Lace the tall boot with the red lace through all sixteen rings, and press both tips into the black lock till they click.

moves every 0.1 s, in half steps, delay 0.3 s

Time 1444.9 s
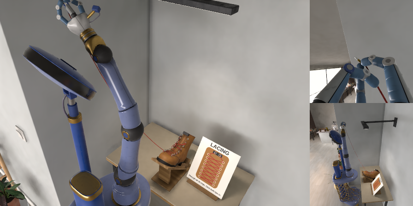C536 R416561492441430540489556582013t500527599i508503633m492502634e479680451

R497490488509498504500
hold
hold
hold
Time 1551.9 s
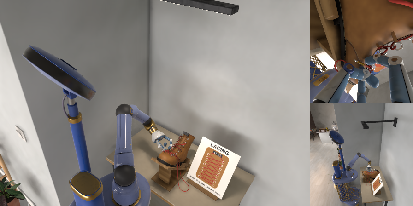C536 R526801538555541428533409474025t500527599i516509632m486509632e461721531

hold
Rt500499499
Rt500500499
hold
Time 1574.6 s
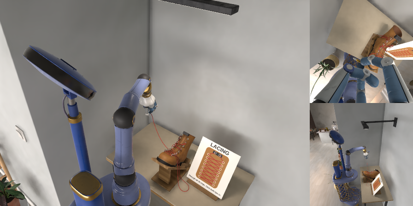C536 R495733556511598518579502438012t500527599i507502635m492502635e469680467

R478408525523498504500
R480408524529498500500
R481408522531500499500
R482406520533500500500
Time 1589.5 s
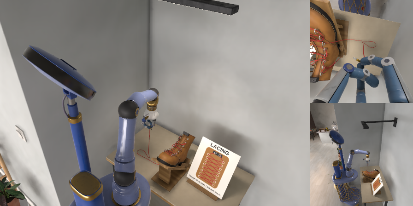C536 R503776555494600494435500576012t500527599i508502635m493502635e474686491

R573534454489492510500
R570526452490498508500
R563518458
R557514462
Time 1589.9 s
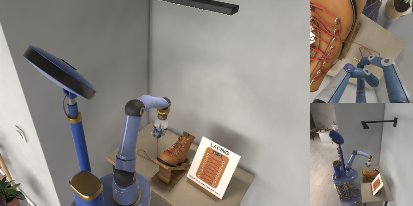C536 R518787546487598485422499562012t500527599i508502635m493502635e482690498

R550508463498500499500
R547504460496500500500
R538498455490500507500
R527490451483500512500
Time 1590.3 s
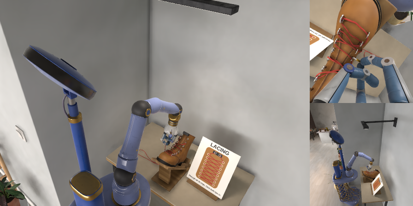C536 R530790538485597482422499562012t500527599i508502635m493502635e488692498

R523490449477500516500
R525494450477500516500e528524521
R536504455486500511500e526522516
R542514460497500501500
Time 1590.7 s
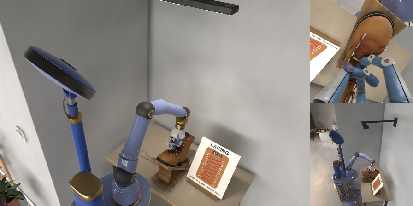C536 R536789528479594474422500562012t500527599i508502635m493502635e493694500

R543526458515500487500
R538534454531500475500
R534538449542500466500
R535538448543500467500
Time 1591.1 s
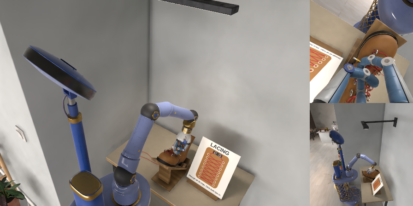C536 R544791519474591468422500562012t500527599i508502635m493502635e498696499

R546532442531500475500
R558524434516500483500
R566520431
R570516428
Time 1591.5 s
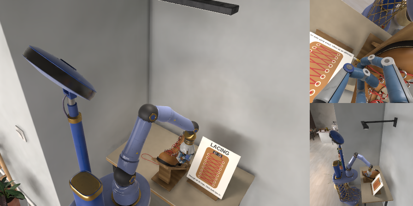C536 R552799509495600495422499562012t500527599i508502635m493502635e495689486

R570514426
R570514426e552526493
R570516426e554528492
R568514432501500498500e553530484
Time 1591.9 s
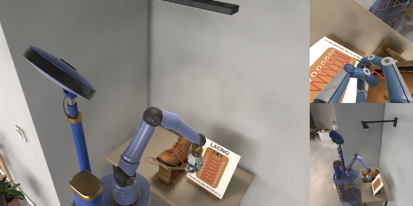C536 R567803494499600499422500562012t500527599i508502635m493502635e505692483

R554512443e542524484
R539508458
R521504479
hold
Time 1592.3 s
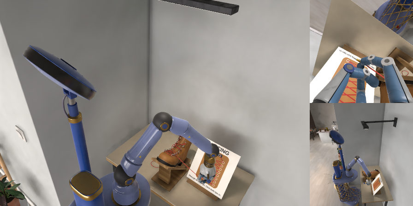C536 R582806478499600500422499562012t500527599i508502635m493502635e516698480

hold
hold
hold
R487486514497500501500
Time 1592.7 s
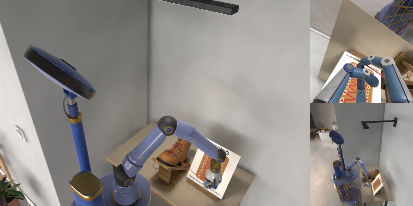C536 R585807475500600500422500562012t500527599i508502635m493502635e518699479

R473472532496500505500
R458460549493500506500
R450454557490500507500
R446450561490500508500
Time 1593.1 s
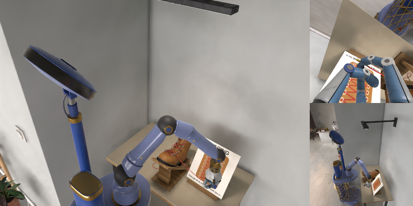C536 R583805477499600499422500562012t500527599i508502635m493502635e515698480

R446448561489500510500
R447448559490500508500
R447450559491500509500
R443452562491500511500
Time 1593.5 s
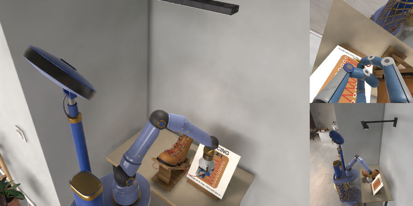C536 R572795489495600492422501562012t500527599i508502635m493502635e505693484

R443458564489500510500
R441480568483500514500
R438502569478500521500e501526557
R442520566475500522500
